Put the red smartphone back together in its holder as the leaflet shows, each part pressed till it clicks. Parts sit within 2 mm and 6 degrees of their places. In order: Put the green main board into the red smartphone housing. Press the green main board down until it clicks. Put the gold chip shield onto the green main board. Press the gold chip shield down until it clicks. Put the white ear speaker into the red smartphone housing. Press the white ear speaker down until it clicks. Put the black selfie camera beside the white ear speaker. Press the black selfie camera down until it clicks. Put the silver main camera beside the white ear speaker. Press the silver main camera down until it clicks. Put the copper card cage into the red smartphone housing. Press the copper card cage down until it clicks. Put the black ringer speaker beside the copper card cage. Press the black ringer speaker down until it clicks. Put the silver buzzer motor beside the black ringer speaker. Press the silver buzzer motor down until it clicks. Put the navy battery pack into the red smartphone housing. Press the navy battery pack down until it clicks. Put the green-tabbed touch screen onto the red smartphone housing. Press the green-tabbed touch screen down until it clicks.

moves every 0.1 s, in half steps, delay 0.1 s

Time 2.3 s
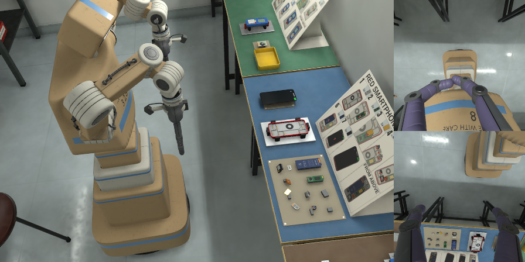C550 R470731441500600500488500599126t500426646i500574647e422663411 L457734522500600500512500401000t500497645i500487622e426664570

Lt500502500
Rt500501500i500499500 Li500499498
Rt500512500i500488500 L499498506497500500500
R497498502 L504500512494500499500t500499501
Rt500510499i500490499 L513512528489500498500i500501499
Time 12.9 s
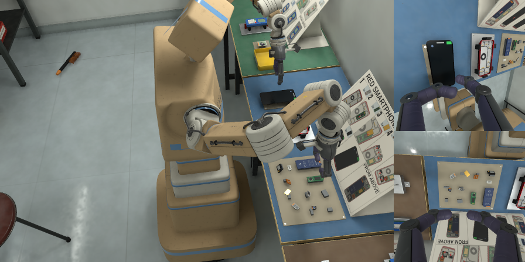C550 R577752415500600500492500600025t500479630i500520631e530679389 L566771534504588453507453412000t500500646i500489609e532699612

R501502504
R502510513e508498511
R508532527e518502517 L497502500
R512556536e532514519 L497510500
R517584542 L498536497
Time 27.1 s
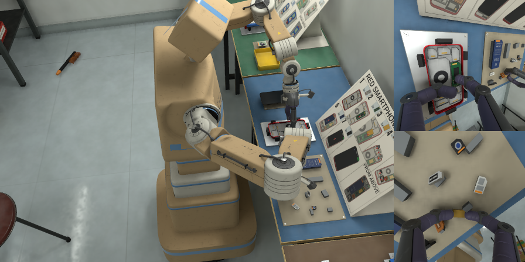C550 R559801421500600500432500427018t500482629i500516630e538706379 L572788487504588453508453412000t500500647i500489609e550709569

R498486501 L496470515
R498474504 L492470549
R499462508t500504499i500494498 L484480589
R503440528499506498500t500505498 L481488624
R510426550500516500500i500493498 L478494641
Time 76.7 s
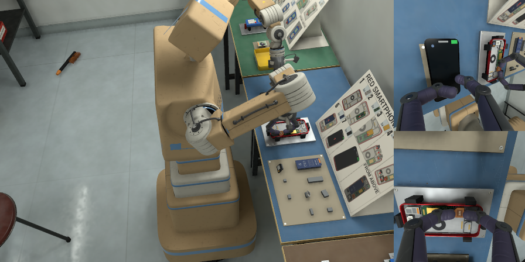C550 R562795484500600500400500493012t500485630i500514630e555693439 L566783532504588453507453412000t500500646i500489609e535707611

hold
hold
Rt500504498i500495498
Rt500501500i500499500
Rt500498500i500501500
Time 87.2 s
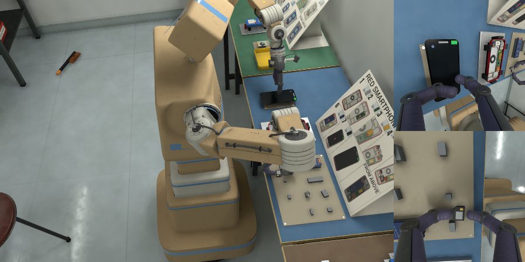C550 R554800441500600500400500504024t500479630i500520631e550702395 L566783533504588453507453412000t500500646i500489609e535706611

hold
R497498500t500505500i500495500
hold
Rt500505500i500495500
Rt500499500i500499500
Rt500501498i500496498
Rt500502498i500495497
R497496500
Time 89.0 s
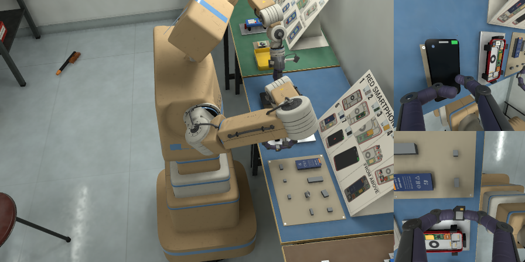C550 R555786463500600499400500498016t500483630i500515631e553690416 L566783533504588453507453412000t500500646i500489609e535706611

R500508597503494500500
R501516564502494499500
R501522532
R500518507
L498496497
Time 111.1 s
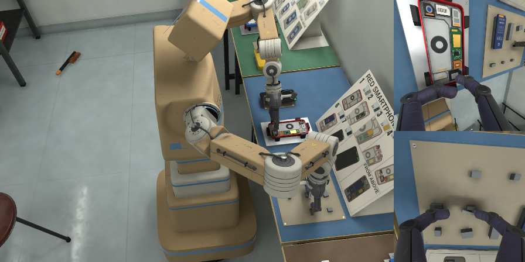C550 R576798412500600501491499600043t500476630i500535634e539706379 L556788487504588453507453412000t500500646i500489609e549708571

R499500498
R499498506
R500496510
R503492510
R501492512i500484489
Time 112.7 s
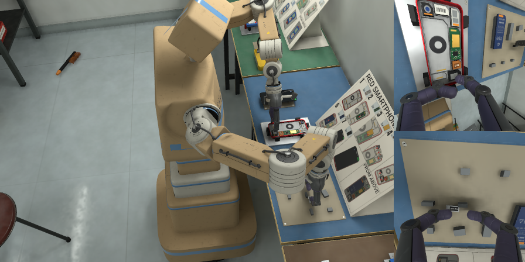C550 R577797416500600500492500600022t500481630i500520631e542705382 L556788486504588453507453412000t500500646i500489609e549708571

R497488500500466500500t500501500 L503470530
R498492497500438500500t500498499i500498499 L511476572
R499496496500416500500t500501499i500495498 L520484610
R499496496499404498500t500500499i500499500 L526492631
R497496492499398498500t500503499i500497499 L527498642
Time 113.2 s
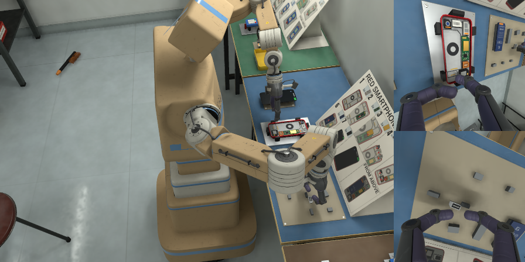C550 R577795415500600500454500589017t500482629i500515630e541703382 L559783498505588453507453412000t500500646i500489609e547705584

R496498491500398500500t500501501i500502501 L527500642
R497498492500398500500 L522498623
R498496494500404500500 L515498586e463496558
R498498494500424500500 L509498548
R498498497500450500500
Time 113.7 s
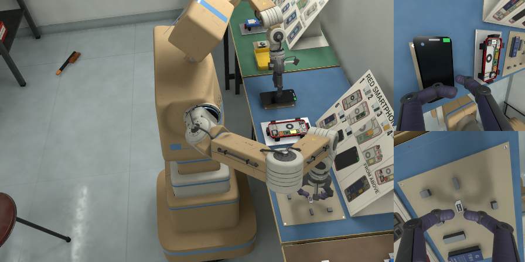C550 R577795413500600500402500520015t500484630i500515630e540703381 L565783530504588452507452412000t500500646i500489609e536706610

R499498498499474498500 L499498506
R497498500499490498500
hold
hold
hold
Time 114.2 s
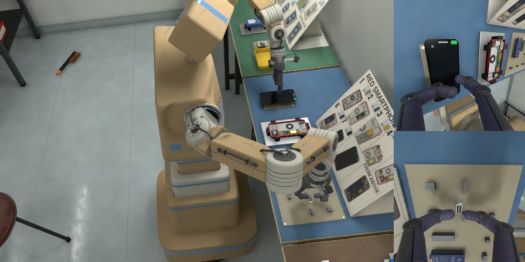C550 R577795412500600500400500496015t500484630i500515630e539703381 L566783532504588453507453412000t500500646i500489609e535706611

hold
hold
L498496504
R497498500
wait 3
R498504501
R498514501e507516500
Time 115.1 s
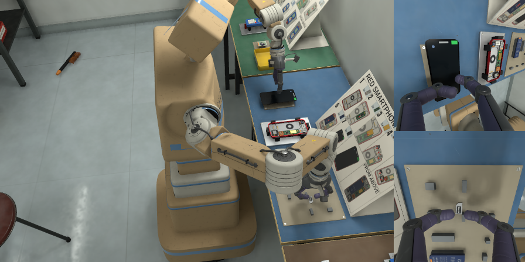C550 R577796412500600500400500496015t500484630i500515630e539703381 L566783533504588453507453412000t500500646i500489609e535706611

R498518501e509524498
R497516500e507520500
R497512500e506514501
R496506501
hold
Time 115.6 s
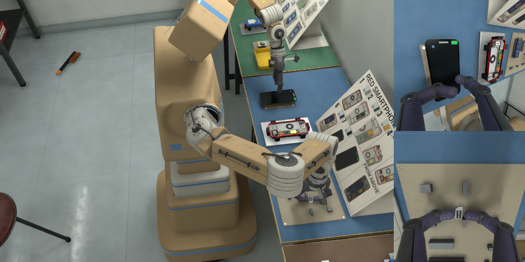C550 R577800412500600500400500496015t500484630i500515630e540707380 L566783533504588453507453412000t500500646i500489609e535706611

R498498501
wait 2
Rt500505500i500495500
hold
Rt500505500i500495500
Rt500499500i500499500
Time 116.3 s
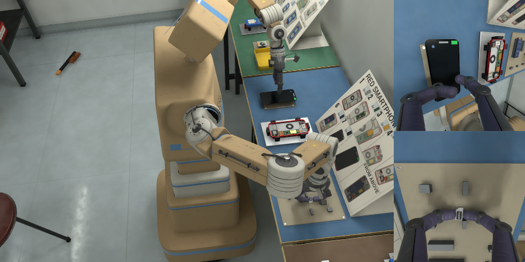C550 R577801412500600500400500496009t500487630i500513631e540707380 L566783533504588453507453412000t500500646i500489609e535706611

Rt500501498i500497498
Rt500502498i500495497
R498496501
R498492501t500503499i500495498
R498486501i500494497
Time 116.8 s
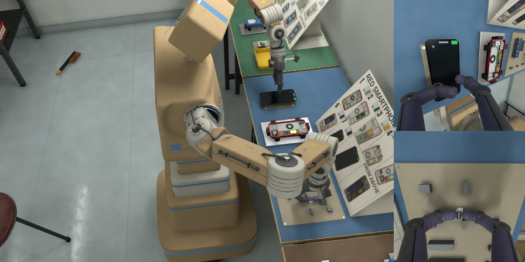C550 R577800412500600500400500496008t500487630i500511630e540707380 L566783533504588453507453412000t500500646i500489609e535706611

R497474502t500504498
R495460504t500505497i500493496
R492442516i500492496
R490430533
R484446565
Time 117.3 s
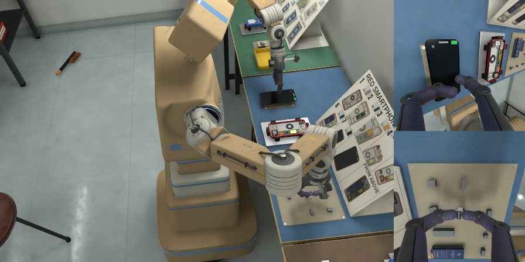C550 R576791414501600500400501496007t500487630i500511630e539704380 L566783533504588453507453412000t500500646i500489609e535706611

R475472594501498502500
R469492616e546480568
R466496625e550480583
R463498630500498500500
R463498630
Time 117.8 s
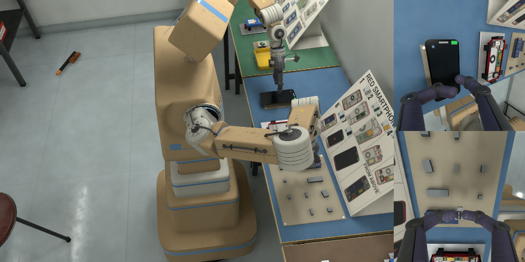C550 R570786440500600499400500495007t500487630i500511630e547697393 L566783533504588453507453412000t500500646i500489609e535705611

R464498629501498502500 L497498500
R464498629501498502500
R464498629e522496619
R466498625502498499500e510498617
R468498617e501502612
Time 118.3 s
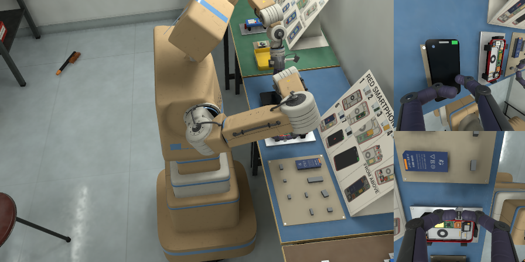C550 R562786473500600499400500494007t500487630i500511630e556695422 L566783533504588453507453412000t500500646i500489609e535705611

R470500600503498500500e495506596
R480504570e495510566
R487512542
R493520518
R496520505
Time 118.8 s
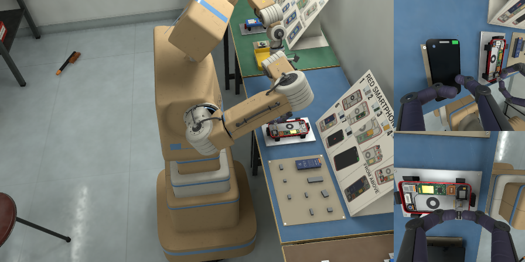C550 R557788493500600499400500492007t500487630i500511630e556696443 L566783533504588453507453412000t500500646i500489609e535706611

R499512498
hold
hold
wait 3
R499498496
R501498494
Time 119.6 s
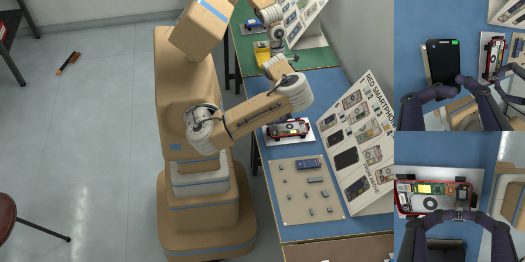C550 R557791494500600500400500492007t500487630i500511630e556699444 L566783533504588453507453412000t500500646i500489609e535706611

hold
R498498497
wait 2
R499504498
R496510498
R496512498
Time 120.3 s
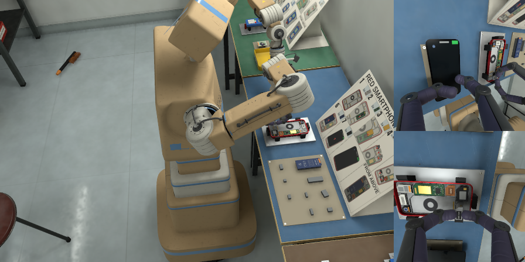C550 R557791493500600500400500492007t500487630i500511630e557699444 L566783533504588453507453412000t500500646i500489609e535706611

R496510498
R499506498
R499504498
hold
hold
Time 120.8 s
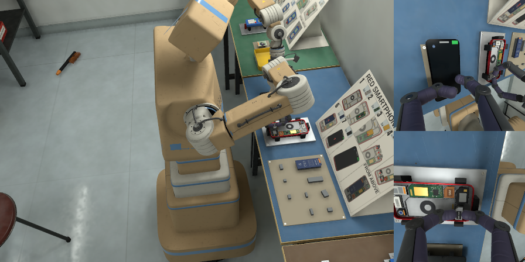C550 R557794493500600500400500492007t500487630i500511630e557701444 L566783533504588453507453412000t500500646i500489609e535706611

hold
Rt500503498i500496498
Rt500499500i500499500
Rt500498500i500502500
Rt500495500i500505500
Rt500490500i500511500
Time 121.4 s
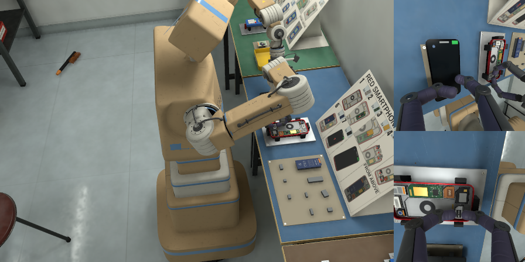C550 R557794493500600500400500492009t500486630i500512630e557701444 L566783533504588453507453412000t500500646i500489609e535706611

Rt500486501i500515500
Ri500513500
Ri500511501
Ri500509501
Rt500500499i500509502
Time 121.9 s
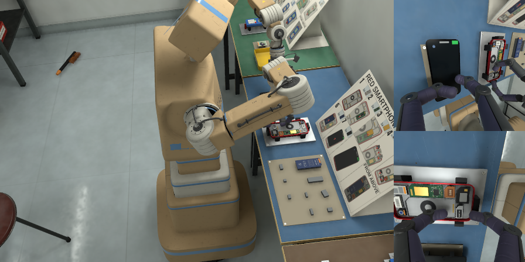C550 R557794493500600500400500492037t500471631i500524629e557701444 L566783533504588453507453412000t500500646i500489609e535706611

Ri500509502
Ri500508503
hold
Ri500506503
Ri500505504
hold
R496492498
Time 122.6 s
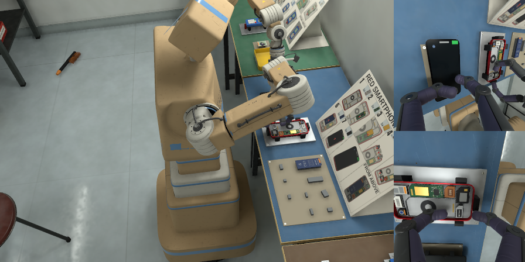C550 R557794493500600500400500492041t500471630i500529629e557701444 L566783533504588453507453412000t500500646i500489609e535706611

R496476498i500505504
R498464494500494500500
R505460486500488500500i500498499
R516470465500468500500i500495498
R531484442500442500500i500495498
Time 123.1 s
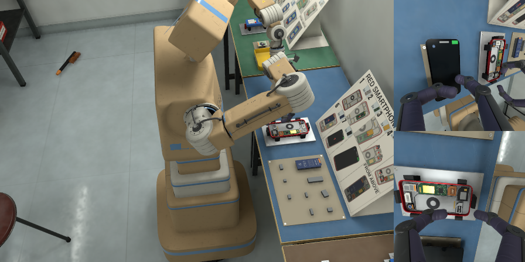C550 R558787491500600500401500486044t500471630i500532632e556697442 L566783533504588453507453412000t500500646i500489609e535706611

R544494419500420500500 L497498490
R550498407500406500500 L492498473
R553498400500400500500e491482424 L485496446
R553498400500400500500e487482430 L478496414
R552496403502402499500e485486436 L473496390
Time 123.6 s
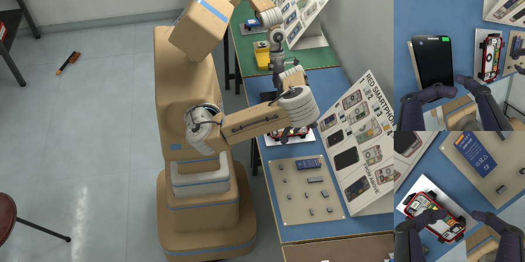C550 R570786470500600500438499422041t500471630i500528631e555692425 L564783526504588453507453412000t500500646i500489609e537705608

R552498406502404499500 L470498383
R545504416499414498500 L470502387
R532518439499436498500e503524468 L474508399
R519528466499460498500e510532480 L478514424
R508532484e514534492 L487520460
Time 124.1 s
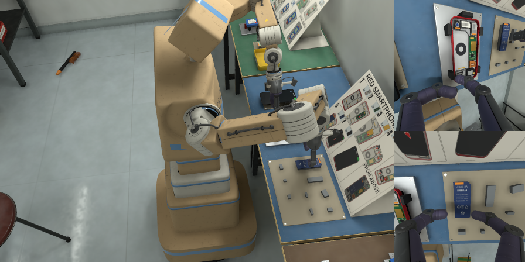C550 R581789450499600500504500400041t500471630i500528631e552691411 L557785498504588453507453412000t500500646i500489609e547705585

R500520497499494498500e512524499 L494516489
R497508502 L497508502
hold
L498498501
hold
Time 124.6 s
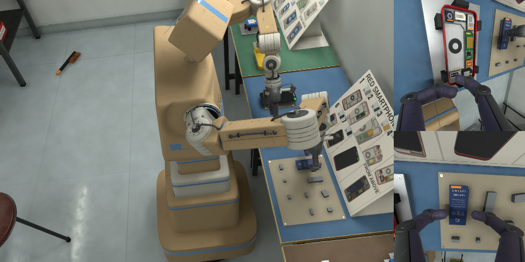C550 R582793448500600500509500400041t500471630i500528631e554696409 L556788495504588453507453412000t500500646i500489609e549708579

hold
R498496504
R496496505
R496496505
hold
hold
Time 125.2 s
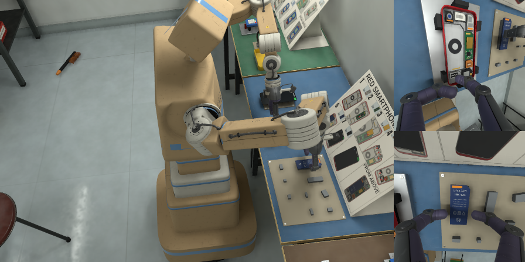C550 R581793449500600500509500400041t500471630i500528631e554696409 L556788495504588453507453412000t500500646i500489609e549708579

hold
R498502501 L497506502
R500506500500502500500 L498516504
R500508500 L498518504
R500508500 L498516501
R500510500 L498514501
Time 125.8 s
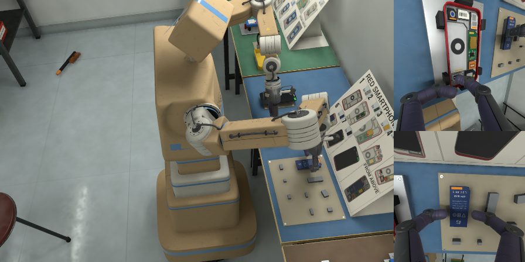C550 R582794449500600500508500400041t500471630i500528631e554697409 L557790495504588453507453412000t500500646i500489609e549710579

R500510500 L497518502
R500508500 L498518504
R498508501 L498514504t500501501
R498506501 L498504504
L498494501
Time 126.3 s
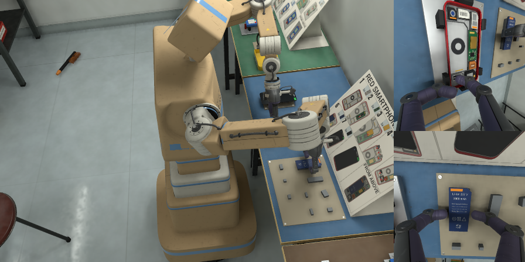C550 R582797449500600500508500400041t500471630i500528631e555699410 L556791495504588452507452413000t500500645i500489609e549711580

R497498500 L498486501t500499501
R497498500 L497480500
L496484501
hold
hold
